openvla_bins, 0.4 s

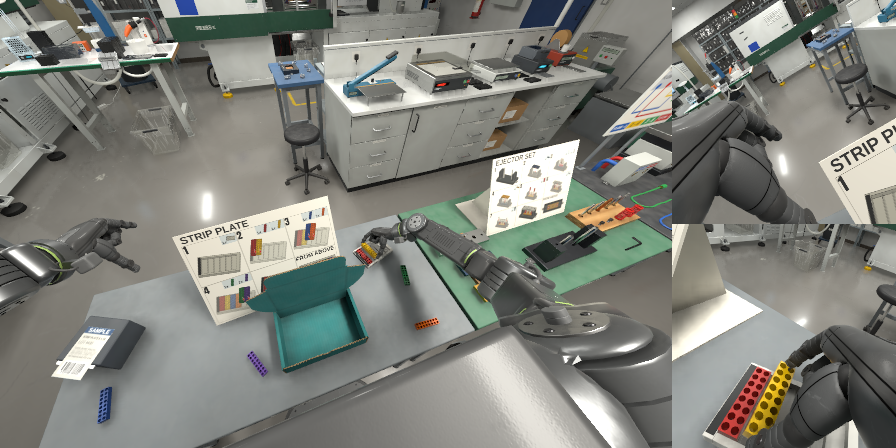R 126 89 816, -39 79 48, -61 -61 51, 46, tips 13 -1 105, 13 78 106, 6 38 53, -8 36 47, -18 35 43. L -405 41 446, 11 33 94, 38 86 -34, 59, tips 13 10 103, 13 -86 105, 5 -36 62, -9 -34 56, -18 -33 50. Base. Head -19 50. Camera 724, 0 -64 -77

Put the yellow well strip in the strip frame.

127 133 133 128 128 128 100 128 128 128 128 128 128 128 128 128 128 128 128 128 128 128 128 128 128 128 128 128 185 128 128 128 128 128 128 128 128 128 128 128 128 128 128 128 128 128 128 128 128
